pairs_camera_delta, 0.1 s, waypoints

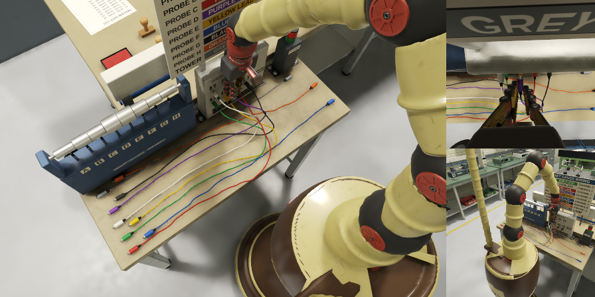R 34 -176 962, -6 36 93, 80 -54 25, 12. Camera 986, 2 -40 -92

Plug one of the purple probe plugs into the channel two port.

position x=-6 y=-7 z=+4 grip=-12
